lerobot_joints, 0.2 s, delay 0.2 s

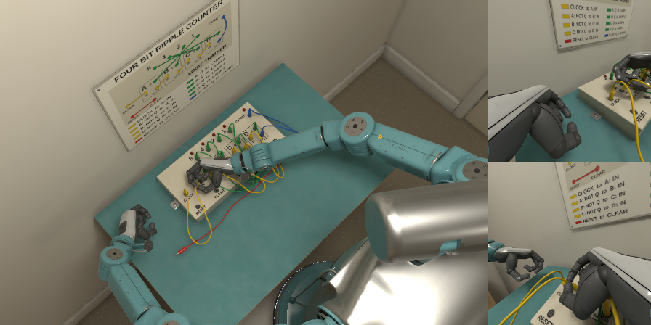R joints 70 2 -106 50 69 9 72, 574 144 86, -7 85 -53, 98 17 14, 0, tips 18 38 105, 20 53 107, 6 45 63. L joints 66 43 -80 46 136 -45 -32, 593 294 61, -14 -55 -82, -97 26 0, 4, tips 18 -33 106, 18 -61 108, 6 -44 74. Torso joints 340. Base. Camera 151 345 1387, 27 -26 -93, -69 -73 0
{"right_j1.pos": 69.9, "right_j2.pos": 2.3, "right_j3.pos": -105.5, "right_j4.pos": 50.1, "right_j5.pos": 69.1, "right_j6.pos": 8.7, "right_j7.pos": 72.2, "right_grip.pos": 0, "right_thumb_x.pos": 17.7, "right_thumb_y.pos": 38.0, "right_thumb_z.pos": 105.1, "right_index_x.pos": 20.1, "right_index_y.pos": 52.9, "right_index_z.pos": 107.1, "right_middle_x.pos": 6.3, "right_middle_y.pos": 44.6, "right_middle_z.pos": 63.1, "left_j1.pos": 66.0, "left_j2.pos": 43.1, "left_j3.pos": -80.1, "left_j4.pos": 46.3, "left_j5.pos": 135.6, "left_j6.pos": -44.6, "left_j7.pos": -32.4, "left_grip.pos": 4, "left_thumb_x.pos": 17.6, "left_thumb_y.pos": -33.2, "left_thumb_z.pos": 106.1, "left_index_x.pos": 17.9, "left_index_y.pos": -60.9, "left_index_z.pos": 108.1, "left_middle_x.pos": 6.4, "left_middle_y.pos": -43.6, "left_middle_z.pos": 74.2, "t1.pos": 339.7, "forward.pos": 0.0, "left.pos": 0.0, "turn_left.pos": 0.0}

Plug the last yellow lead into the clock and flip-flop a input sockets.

{"right_j1.pos": 70.3, "right_j2.pos": 0.2, "right_j3.pos": -110.4, "right_j4.pos": 45.9, "right_j5.pos": 67.8, "right_j6.pos": 12.4, "right_j7.pos": 77.3, "right_grip.pos": 0, "right_thumb_x.pos": 18.4, "right_thumb_y.pos": 42.1, "right_thumb_z.pos": 102.9, "right_index_x.pos": 20.5, "right_index_y.pos": 48.0, "right_index_z.pos": 104.1, "right_middle_x.pos": 6.3, "right_middle_y.pos": 44.6, "right_middle_z.pos": 63.0, "left_j1.pos": 66.0, "left_j2.pos": 43.0, "left_j3.pos": -80.1, "left_j4.pos": 46.3, "left_j5.pos": 135.6, "left_j6.pos": -44.6, "left_j7.pos": -32.4, "left_grip.pos": 4, "left_thumb_x.pos": 17.8, "left_thumb_y.pos": -33.7, "left_thumb_z.pos": 105.5, "left_index_x.pos": 18.1, "left_index_y.pos": -59.9, "left_index_z.pos": 107.6, "left_middle_x.pos": 6.3, "left_middle_y.pos": -43.1, "left_middle_z.pos": 74.3, "t1.pos": 339.8, "forward.pos": -0.1, "left.pos": 0.0, "turn_left.pos": 0.0}
